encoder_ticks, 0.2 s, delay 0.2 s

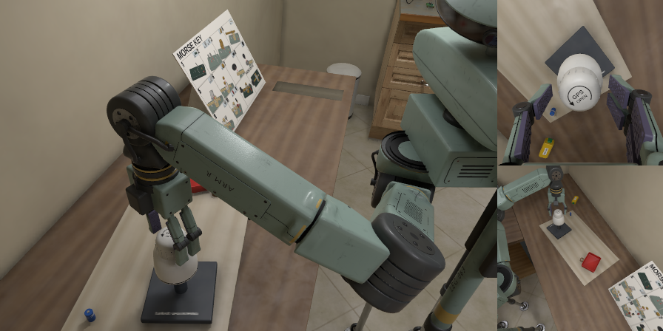R joints -69 112 68 87 67 112 105, 684 177 179, 0 0 -100, -75 66 0, 74. Torso joints 571. Base. Camera 553 578 664, 0 -77 -63, -100 0 0
1263,3325,2818,3034,2814,3319,3241,74,571,0,0,2048

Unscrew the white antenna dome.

1261,3317,2824,3045,2819,3313,3240,74,571,0,0,2048
